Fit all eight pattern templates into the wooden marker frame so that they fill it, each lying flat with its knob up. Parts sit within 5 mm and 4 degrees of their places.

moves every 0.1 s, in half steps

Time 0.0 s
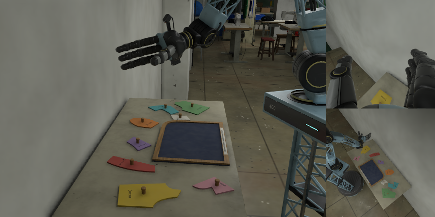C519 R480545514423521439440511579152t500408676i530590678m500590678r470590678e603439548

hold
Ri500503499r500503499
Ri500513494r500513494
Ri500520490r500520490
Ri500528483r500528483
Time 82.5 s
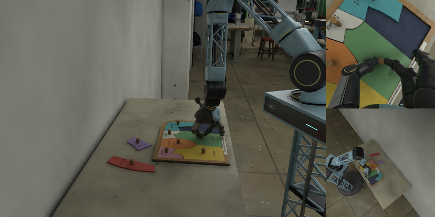C519 R547655621491590542591490540011t500482675i530594676m500517677r470595677e565479610

hold
Rt500510496m500484493
R500500500t500503499m500494498
Rt500499500m500500501
Rm500501500
R500498500t500499500
R500496500t500499500m500500499
R500492500t500496500i500504498m500502500r500504498
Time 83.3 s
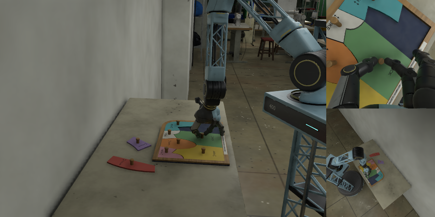C519 R547655621491590542591490540016t500480676i530594676m500520678r470595677e565479609

R500486500t500492500i500512494m500507500r500512493
R500474500i500516491r500517490
R500462498i500520488m500504500r500518489
R495454495500494500500r500517488
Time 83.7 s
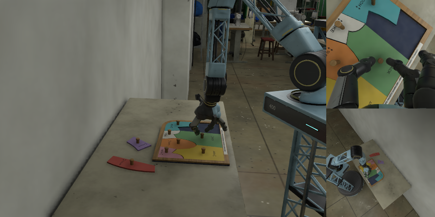C519 R547650621491590542591490540029t500473676i530610667m500526678r470611667e568473605

R486456488500488498500i500510493r500512491
R475464481500482498500i500508494r500508493
R466474474500476500500i500507495
R460486469500468500500r500502498
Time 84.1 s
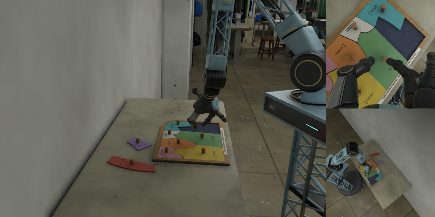C519 R542642617487590541586490551030t500472676i530623658m500526678r470623658e571466597

R453496464498462500500
R449500460498460500500e496502501
R449500460500460500500e496504502
R449500460500460500500e494504499
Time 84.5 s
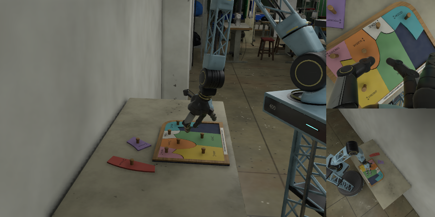C519 R532642609477591535568489573030t500472676i530625657m500526678r470625657e570466595

R449500460498460502500e494504497
R449498460498460502500e494502499
R451500460498460500500e494504501
R449500460500460500500e494506503
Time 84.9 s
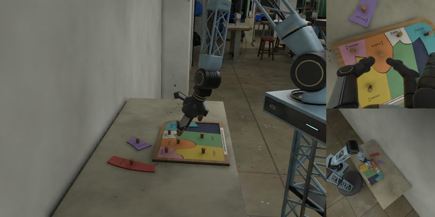C519 R521642600468591527544489589030t500472676i530624657m500526678r470625657e567466594

R449500460500460500500e494506503
R447498460498460502500e494506503
R449500460498460502500e492506503
R449500462498460500500e493508505
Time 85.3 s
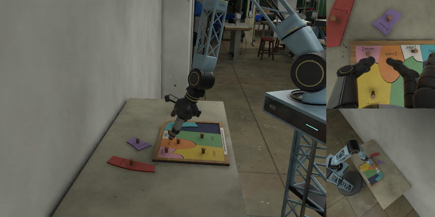C519 R510642592461591516516489598030t500472676i530624657m500526678r470625657e565468593

R449498462500460500500
R447498462500460500500
R449500460498460500500
R447500460498462500500
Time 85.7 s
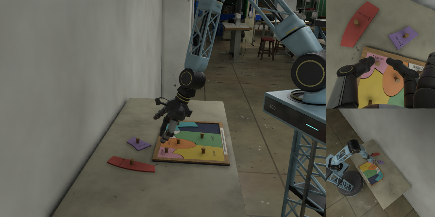C519 R499642583459591505487489599030t500472676i530624657m500526678r470625657e563469593

R449500460498462502500
R447498460500460502500
R447498462500460500500
R447498460498460500500
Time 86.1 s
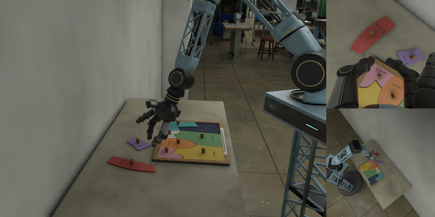C519 R488641575459591493460489591030t500472676i530624657m500526678r470625657e559472593

R447500460498460500500
R447500464498460502500
R447500462500462502500
R453504466500466500500
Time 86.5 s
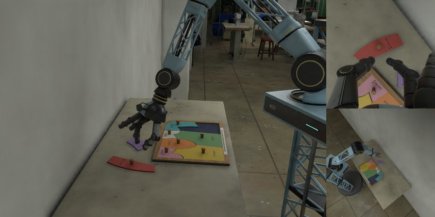C519 R477642566463591482435489575030t500472676i530624657m500526678r470625657e556477596

R462508469498472500500
R471512479498480500500
R480512488500486502500
R491510491
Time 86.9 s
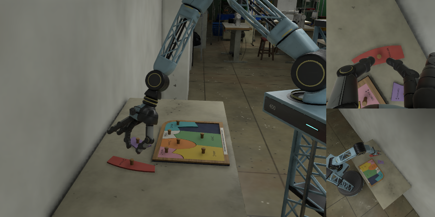C519 R470644561467591476424489564030t500472676i530624657m500526678r470625657e551483598

R498508496
R500506502498500500500
hold
R500502500
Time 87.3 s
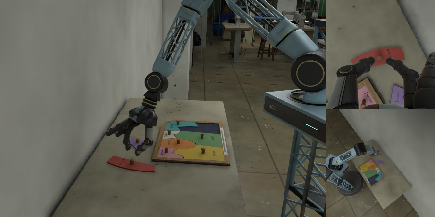C519 R470645561467591475423489563030t500472676i530624657m500526678r470625657e551484599

hold
hold
hold
R502510498
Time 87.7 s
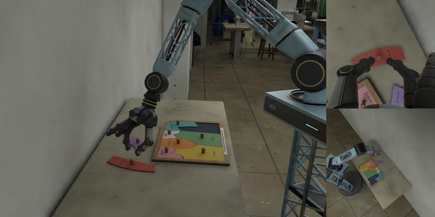C519 R470646561467591475423489563030t500472676i530624657m500526678r470625657e551484599

R501522496
R499534496
R498536496
R498534496502502498500
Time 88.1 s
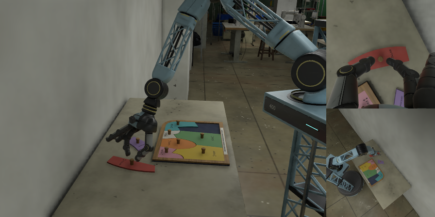C519 R470652560467591475423489563030t500472676i530624657m500526678r470625657e547489600

R496528497
R496522497
R498514502
hold
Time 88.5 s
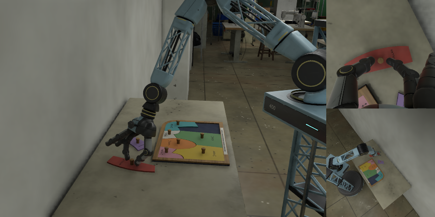C519 R469657560468591476423490563030t500472676i530624657m500526678r470625657e544492599

R500500498
R500500498t500502500m500499500
Rt500505500m500495500
hold
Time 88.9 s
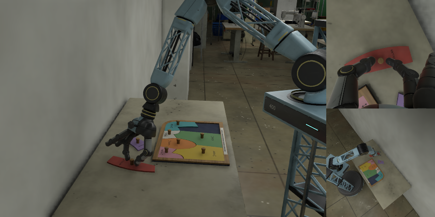C519 R469657560468591476423489563027t500474676i530624657m500525678r470625657e544492598

Rt500505500m500495500
Rt500505500m500495500
Rt500505500m500495500
Rt500505500m500495500
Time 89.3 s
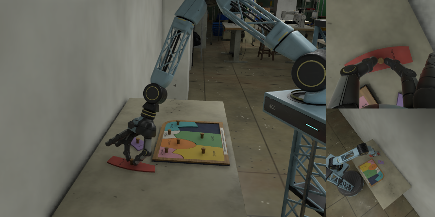C519 R469657560468591476423489563015t500480676i530624657m500518678r470625657e544492598

Rt500501500m500499500
Rt500505498i500499501m500492497r500498502
Rt500510496i500495504m500484493r500493506
Rt500514494i500491507m500478490r500493506
Ri500492506r500492506
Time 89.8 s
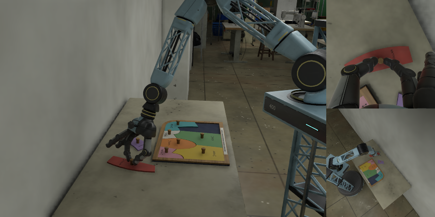C519 R469657560468591476423489563011t500482675i530618663m500516677r470619662e544492598

Ri500492506m500479491r500492506
Ri500492505r500492506
Ri500492505r500492505
R500498500i500492505r500492505
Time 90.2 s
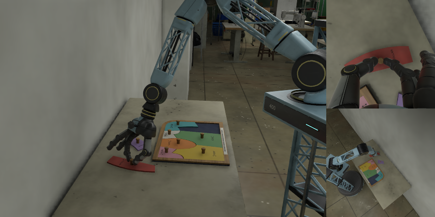C519 R469657560468591476423489563011t500482675i530608669m500516677r470609669e544492598

R500490500i500492505r500492505
R500480502i500492505r500492505
R505466505500506500500i500491504r500492504
R511458511500512500500
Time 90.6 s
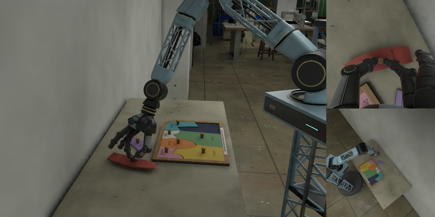C519 R469653560467591476424490565011t500482675i530600674m500516677r470600674e546489598

R520452518500518500500i500495502
R525454525500524500500r500497501
R531462534500532500500
R535476538500536500500
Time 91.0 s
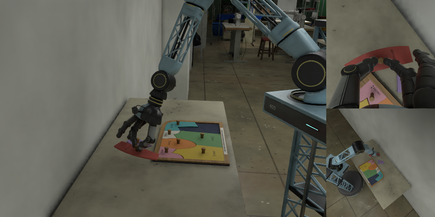C519 R474644565463591482437489577011t500482675i530595676m500516677r470596676e553479594

R537488540500540500500
R537496540500540498500
R537500540500540498500
R537500540500538500500
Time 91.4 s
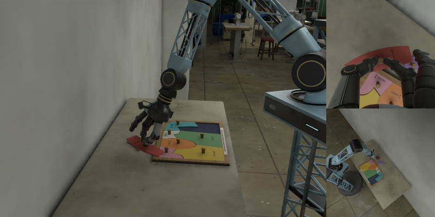C519 R483642575460591494465490593011t500482675i530595676m500516677r470595676e556474591

R539500539502538500500
R539500539502540498500
R537500538502540498500
R537500540500540500500
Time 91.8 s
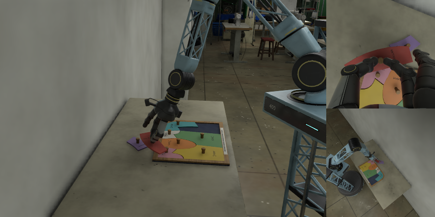C519 R491642584460591506493490599011t500482675i530595676m500516677r470595676e558471588

R536500542502540500500
R537500540502540500500
R535500538502540498500
R537500540500540498500
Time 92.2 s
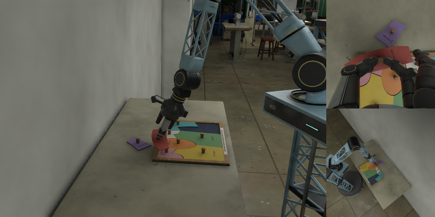C519 R497642592462591516518490598011t500482675i530595676m500516677r470595676e558469585

R535500540500540500500
R535500538502540500500
R535500540502538498500
R535500540502538498500
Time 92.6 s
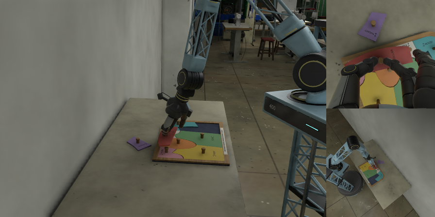C519 R506642601469591527549490587011t500482675i530595676m500516677r470595676e558468582

R535500540500540500500
R537500540500540500500
R535500540502540498500
R535500540502540498500
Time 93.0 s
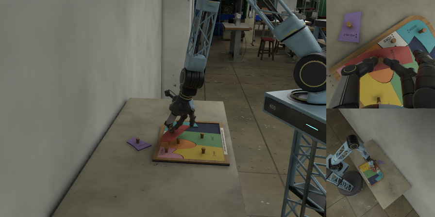C519 R513642610478591535572491569011t500482675i530595676m500516677r470595676e557467579

R533500540502540498500
R538500542502540500500
R535500540500540500500
R535500540500540498500
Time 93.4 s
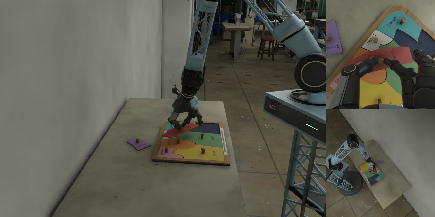C519 R521642619489591539589491545011t500482675i530595676m500516677r470595676e556468577

R533500540502540498500
R533500540502538498500e492508501
R535500540500538498500
R538500544500540500500
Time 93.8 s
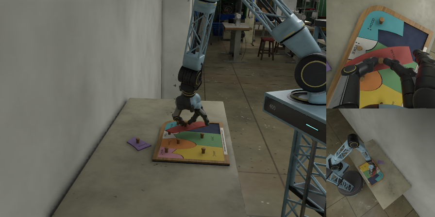C519 R528642627500591541597491522011t500482675i530595676m500516677r470595676e554469576

R536500542502540500500
R535500540502540498500
R536500542500540498500
R534502542500540500500
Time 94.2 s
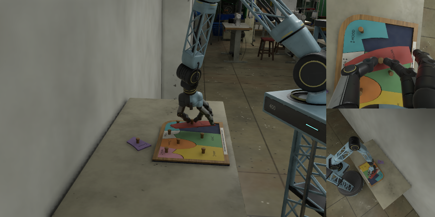C519 R536642637513591539599491489011t500482675i530595676m500516677r470595676e557470584

R534506542500540500500
R533514540500538500500
R531522536500534500500
R526528531500528500500
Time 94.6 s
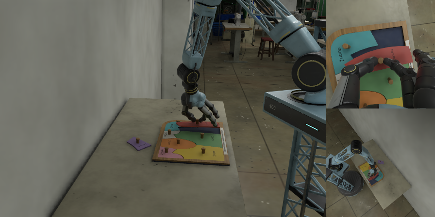C519 R543645644521591535594491466011t500482675i530595676m500516677r470595676e558474593

R517524522500520500500
R512518515500514500500
R507512507
R502510504
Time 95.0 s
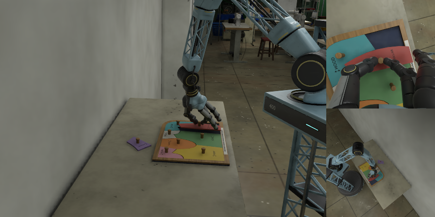C519 R546650648525591532589491456011t500482675i530595676m500516677r470595676e557478598

R500506500
hold
R500500498
R500500500
hold
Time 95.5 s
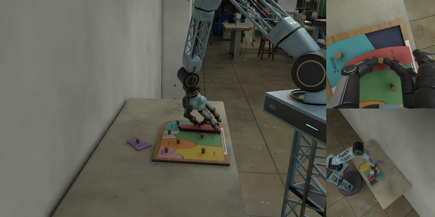C519 R545650647525591532589491456011t500482675i530595676m500516677r470595676e556479598

hold
R498500498504500501500
R494502497507500505500
R496502497507500505500
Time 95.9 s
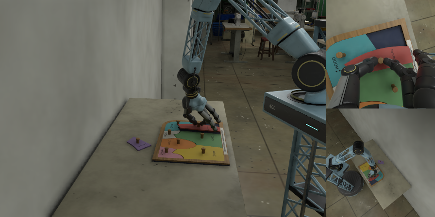C519 R544651647523591535590494456011t500482675i530595676m500516677r470595676e554479596

R500502498504500503500
R502504500
R500508500
R500508500
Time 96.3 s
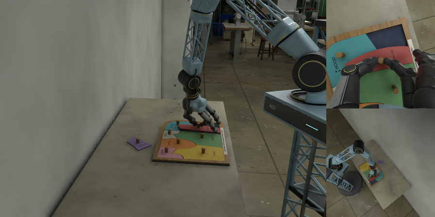C519 R545652647522591536590496456011t500482675i530595676m500516677r470595676e551480593

R500506500
R501502496
R503500494
R505500493
